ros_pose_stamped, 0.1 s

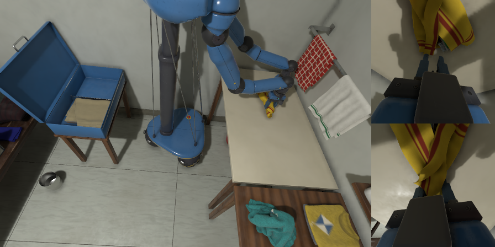R 588 -113 308, 0 0 -100, 100 0 0, 39. L 649 22 323, 1 -1 -100, -72 69 -2, 25. Base. Camera -56 -966 1215, 6 58 -81, 99 3 10
right_pose: {position: {x: 0.5882, y: -0.1135, z: 0.3082}, orientation: {x: 0.708, y: 0.706, z: 0.000, w: 0.002}}
right_gripper: {position: 0.0391}
left_pose: {position: {x: 0.6485, y: 0.0223, z: 0.3234}, orientation: {x: -0.394, y: 0.919, z: -0.008, w: 0.001}}
left_gripper: {position: 0.0246}
base: {forward: 0.0000, left: 0.0000, turn_left: 0.000}

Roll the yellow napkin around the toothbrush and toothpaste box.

right_pose: {position: {x: 0.5880, y: -0.1135, z: 0.3063}, orientation: {x: 0.709, y: 0.705, z: -0.002, w: 0.000}}
right_gripper: {position: 0.0326}
left_pose: {position: {x: 0.6510, y: 0.0179, z: 0.3060}, orientation: {x: -0.382, y: 0.924, z: -0.010, w: 0.005}}
left_gripper: {position: 0.0238}
base: {forward: 0.0001, left: -0.0001, turn_left: 0.000}
